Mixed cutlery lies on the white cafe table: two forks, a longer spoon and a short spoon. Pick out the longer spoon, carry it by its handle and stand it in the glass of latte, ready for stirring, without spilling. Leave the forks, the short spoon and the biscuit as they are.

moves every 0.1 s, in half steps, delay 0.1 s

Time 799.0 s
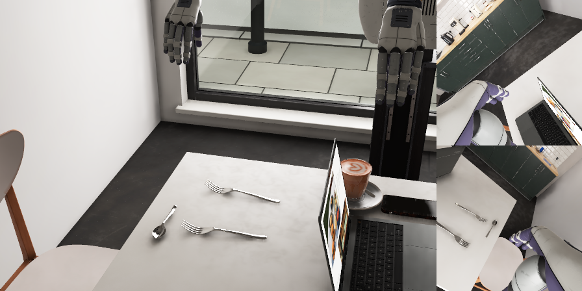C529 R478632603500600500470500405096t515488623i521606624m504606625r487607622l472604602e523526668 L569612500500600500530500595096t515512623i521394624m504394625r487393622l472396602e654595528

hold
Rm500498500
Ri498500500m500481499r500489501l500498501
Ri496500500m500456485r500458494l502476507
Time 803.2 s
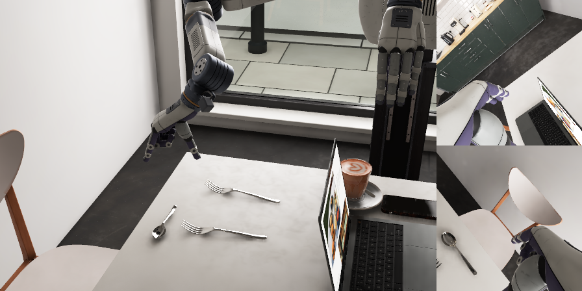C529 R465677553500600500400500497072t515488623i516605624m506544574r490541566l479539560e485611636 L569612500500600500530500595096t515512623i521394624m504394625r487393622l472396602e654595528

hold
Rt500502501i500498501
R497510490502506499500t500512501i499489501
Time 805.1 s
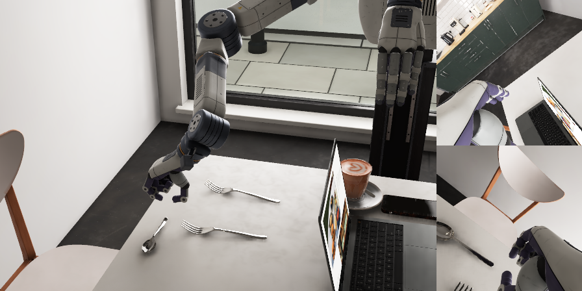C529 R462701541500600501404500528012t517527607i518564608m506543574r490540566l479539559e496625612 L569612500500600500530500595096t515512623i521394624m504394625r487393622l472396602e654595528

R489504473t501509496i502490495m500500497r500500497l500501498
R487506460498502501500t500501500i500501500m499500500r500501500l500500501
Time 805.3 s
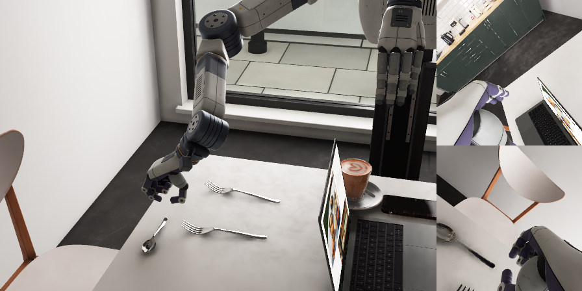C529 R461701538501600501404500528006t518531605i518561606m506543574r490540565l479539559e498625609 L569612500500600500530500595096t515512623i521394624m504394625r487393622l472396602e654595528

R484506457i499504502m500500501r500500501l500500501
R485506461
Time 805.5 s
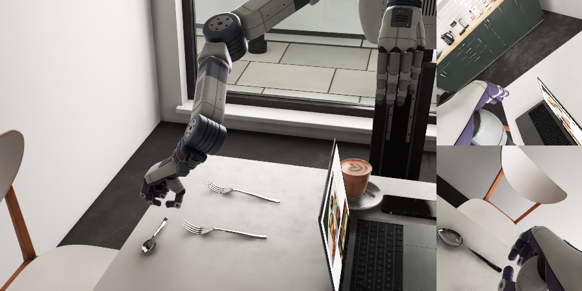C529 R459702535500600500404500529005t518532605i519560606m506543573r490540565l479539559e499626607 L569612500500600500530500595096t515512623i521394624m504394625r487393622l472396602e654595528

R488504471t500498501
R493502485
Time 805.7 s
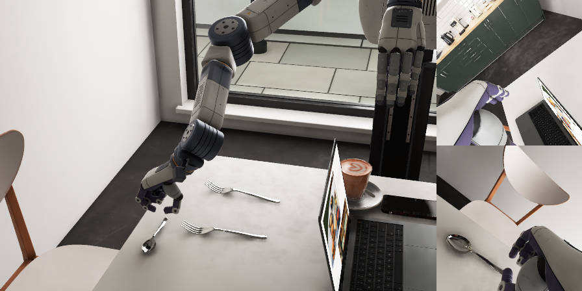C529 R458702531500600500404500529009t518530606i518564608m506543574r490540566l479539560e502626601 L569612500500600500530500595096t515512623i521394624m504394625r487393622l472396602e654595528

hold
hold
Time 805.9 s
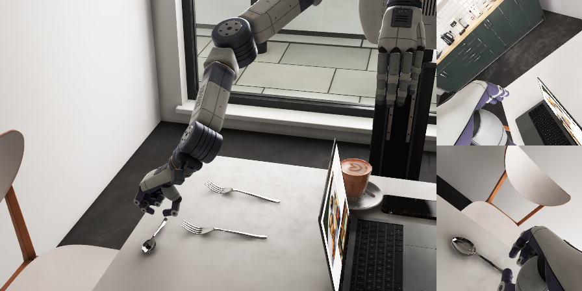C529 R457702530500600500404500529009t518530606i518564608m506543574r490540566l479539560e504626599 L569612500500600500530500595096t515512623i521394624m504394625r487393622l472396602e654595528

hold
R500512500
R497524500501502502500
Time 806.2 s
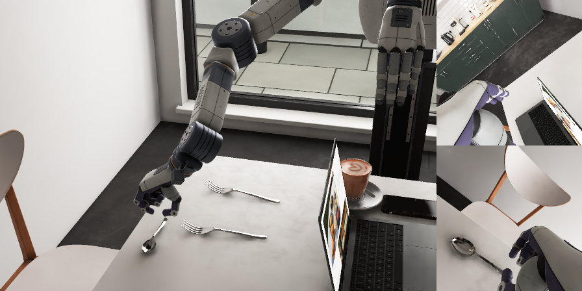C529 R457702530500600500404500529009t518529606i518564608m506543574r490540566l479539560e504626599 L569612500500600500530500595096t515512623i521394624m504394625r487393622l472396602e654595528

R499534498
R499536498500502500500
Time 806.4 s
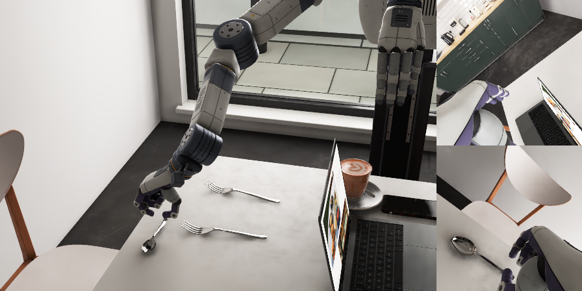C529 R457705530500600500404500529009t518529606i518564608m506543574r490540566l479539560e506627597 L569612500500600500530500595096t515512623i521394624m504394625r487393622l472396602e654595528

R500534500
R498528501
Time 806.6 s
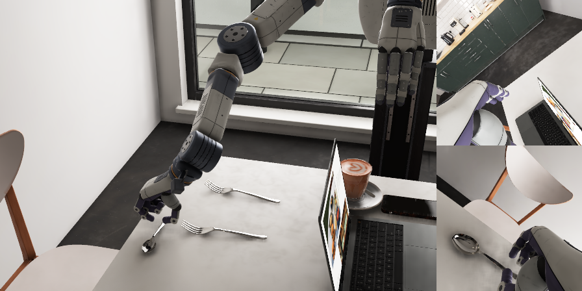C529 R457708530500600500405500530009t518529606i518564608m506543574r490540566l479539560e509629595 L569612500500600500530500595096t515512623i521394624m504394625r487393622l472396602e654595528

R500520500
R500512500
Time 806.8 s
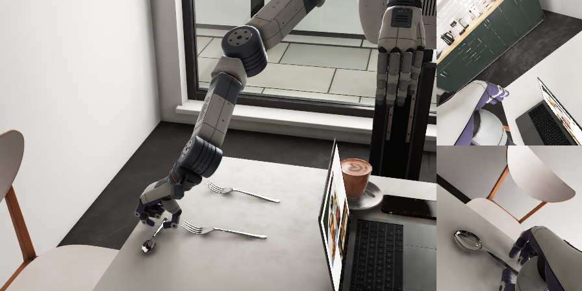C529 R457711530500600500405500530009t518529606i518564608m506543574r490540566l479539560e511630593 L569612500500600500530500595096t515512623i521394624m504394625r487393622l472396602e654595528

hold
hold
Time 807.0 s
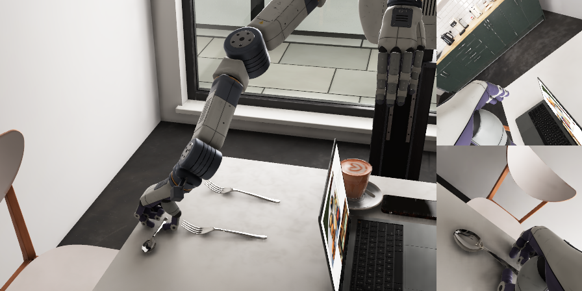C529 R457712530500600500405499530009t518530606i518564607m506543574r490540566l479539560e512631593 L569612500500600500530500595096t515512623i521394624m504394625r487393622l472396602e654595528

hold
Rt500504501i500496501
hold
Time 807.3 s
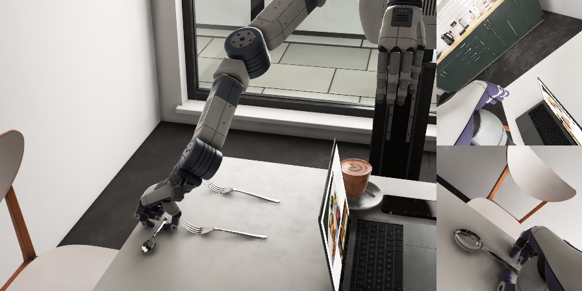C529 R457712530499600500405499530009t517530606i518564607m506543574r490540566l479539560e512631593 L569612500500600500530500595096t515512623i521394624m504394625r487393622l472396602e654595528

R502504499
Rt500503500i500496501
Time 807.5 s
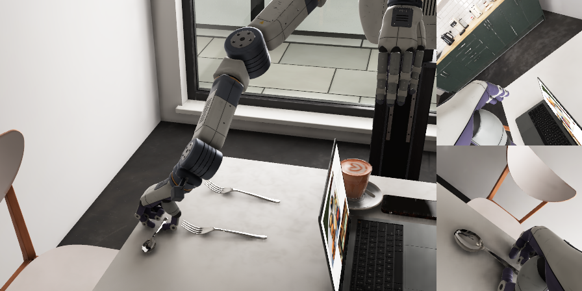C529 R457712530499600500405499530006t517532606i518562607m506543574r490540566l479539560e512631593 L569612500500600500530500595096t515512623i521394624m504394625r487393622l472396602e654595528

R500504500i500496501
R500502500t500498500i500495500
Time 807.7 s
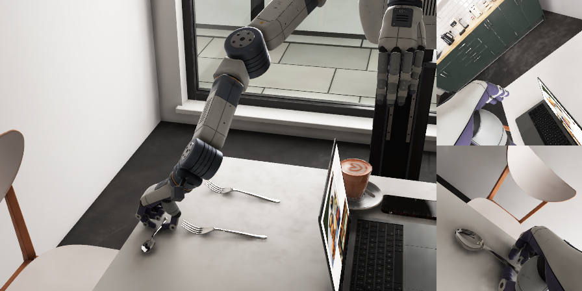C529 R457712530499600500405499530003t517534606i518561607m506543574r490540566l479539560e512631593 L569612500500600500530500595096t515512623i521394624m504394625r487393622l472396602e654595528

Rt500496500i500495500
Ri500495500
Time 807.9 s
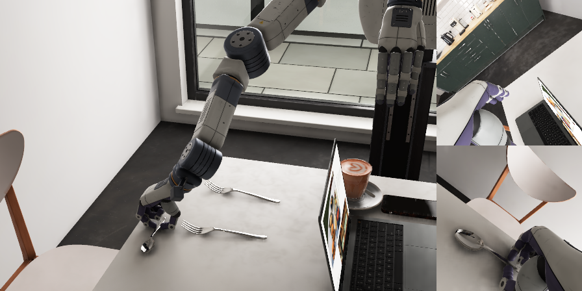C529 R457712530499600500405499530001t517534606i518558608m506543574r490540566l479539560e512631593 L569612500500600500530500595096t515512623i521394624m504394625r487393622l472396602e654595528

Ri500496500
Ri500498500
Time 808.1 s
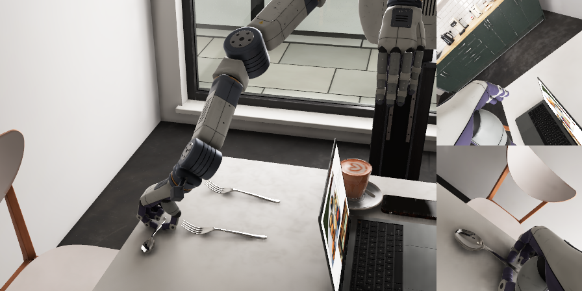C529 R457712530499600500405499530003t517531606i519555607m506543574r490540566l479539560e512631593 L569612500500600500530500595096t515512623i521394624m504394625r487393622l472396602e654595528

Rt500504499i500498499m500500499r500500499l500500499
Rt501508497i501495497m500500497r500500497l500500497
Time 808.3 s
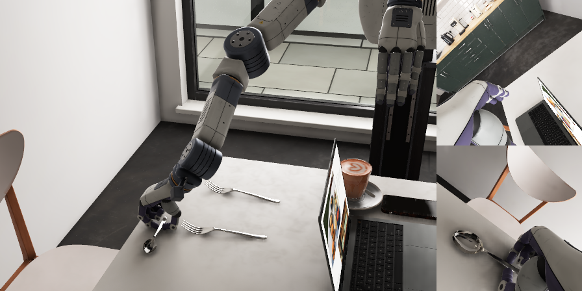C529 R457712530499600500405499530002t517531606i519553607m506543574r490540566l479539560e512631593 L569612500500600500530500595096t515512623i521394624m504394625r487393622l472396602e654595528

Rt501511496i501493496l501500497
Rm500500497r500500497
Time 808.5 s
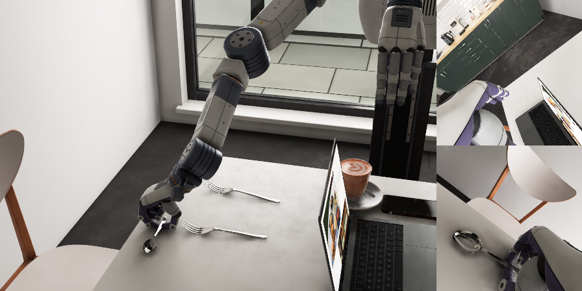C529 R457712530500600500405500530000t517534606i519553607m506543573r490540565l479539559e512631593 L569612500500600500530500595096t515512623i521394624m504394625r487393622l472396602e654595528

Rt501507497i501493497m500500497r500500497l501501498
Rm500500497l500500498
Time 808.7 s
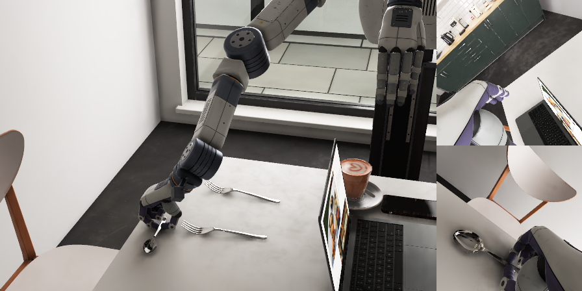C529 R457712530500600500405500530000t517535605i519552606m506543571r490540563l479539557e512631593 L569612500500600500530500595096t515512623i521394624m504394625r487393622l472396602e654595528

Rm500500497r500500497l500500498
R500504500t501504499i501495497m500500497r500500497l500500498
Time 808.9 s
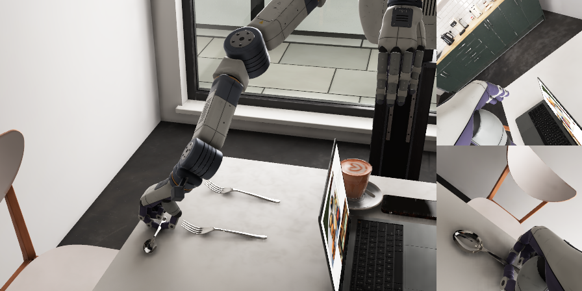C529 R457712530500600500405500530000t517536605i519552607m507544569r490540562l479540556e511631593 L569612500500600500530500595096t515512623i521394624m504394625r487393622l472396602e654595528

Rt500502500i500498499m500500497r500501498l500501498
hold
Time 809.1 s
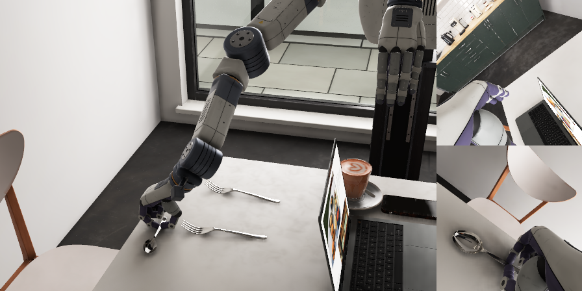C529 R457712530500600500405500530000t517536605i519552607m507544568r490540560l479540554e511631593 L569612500500600500530500595096t515512623i521394624m504394625r487393622l472396602e654595528

Rm500500501r500501501l500500501
R500504500
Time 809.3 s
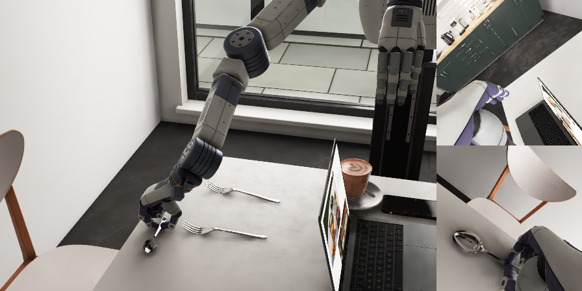C529 R457712530500600500405500530000t517536605i519552607m507544566r490541559l479540553e511631593 L569612500500600500530500595096t515512623i521394624m504394625r487393622l472396602e654595528

R500498500t501501500m500500502
R500488500i501497498
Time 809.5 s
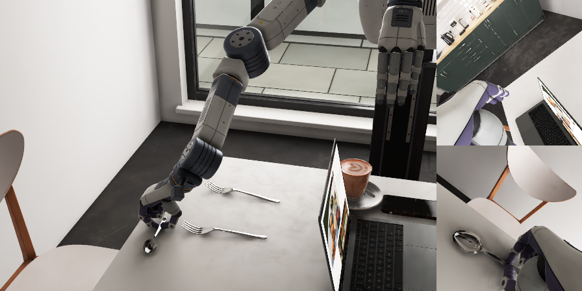C529 R457712530500600500405500530000t517536605i519552607m507543567r490541560l479540554e511631593 L569612500500600500530500595096t515512623i521394624m504394625r487393622l472396602e654595528

R498478501m500500501
R498470501t500503499i500496498r500500501
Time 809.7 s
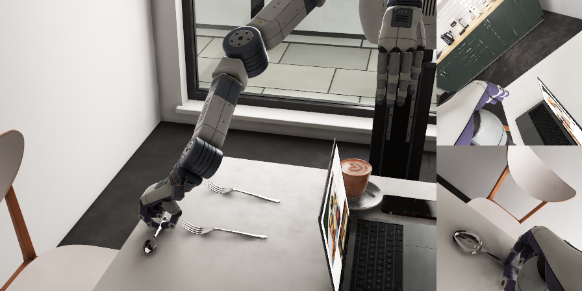C529 R457711530500600500405500530000t518535606i519552607m507543568r490541560l478540555e510630594 L569613500500600500530500595096t515512623i521394624m504394625r487393622l472396602e654595528

R498464501i500497499
R502456499
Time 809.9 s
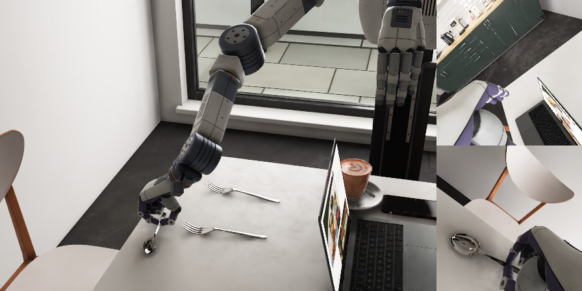C529 R457708530500600500405500530000t518535606i520551606m507543568r490541560l478540555e508629595 L569612500500600500530500595096t515512623i521394624m504394625r487393622l472396602e654595528

R500448500t501504498
R500444500
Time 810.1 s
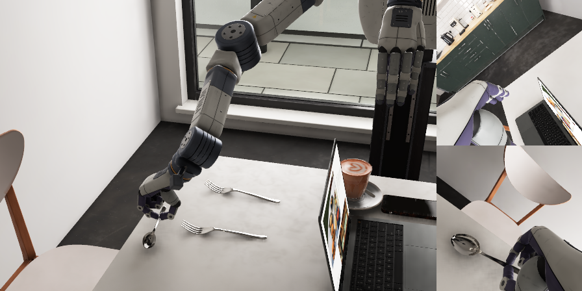C529 R457704530500600500405500530000t517535606i519551607m507543568r490541561l478540555e506627597 L569612500500600500530500595096t515512623i521394624m504394625r487393622l472396602e654595528

R500462500l500500501
hold
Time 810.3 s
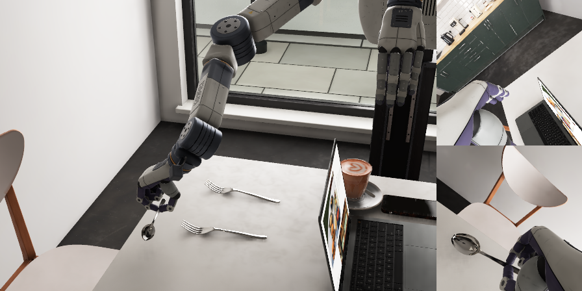C529 R457698530499600500405499530000t518535606i519551607m507543568r490541561l478540555e503624599 L569612500500600500530500595096t515512623i521394624m504394625r487393622l472396602e654595528

R500500500
hold
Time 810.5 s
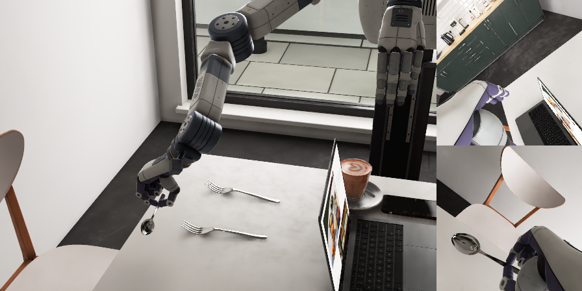C529 R457696530500600500405500530000t518535606i519551607m507543568r490541561l478540555e502623599 L569612500500600500530500595096t515512623i521394624m504394625r487393622l472396602e654595528

hold
R514484505499496498500
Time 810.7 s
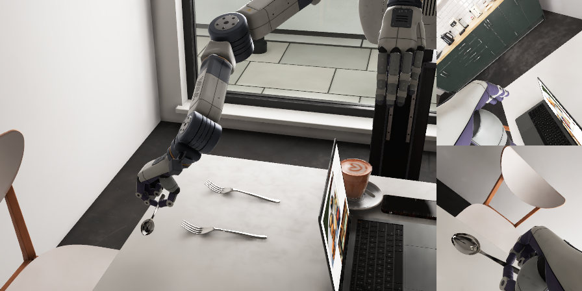C529 R457696530500600500405500530000t518535606i519551607m507543568r490541561l478540556e502623599 L569612500500600500530500595096t515512623i521394624m504394625r487393622l472396602e654595528

R532468508500490497500
R552450515506482498500
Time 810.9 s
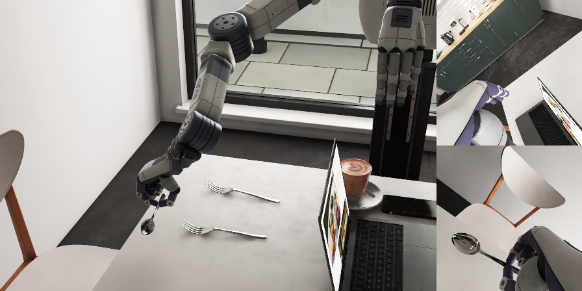C529 R458695530500600500404500529000t518535606i519551607m507543568r490541561l478540556e501623601 L569613499500600500530500595096t515512623i521394624m504394625r487393622l472396602e654595528

R570444519515474496500
R583440522522468496500
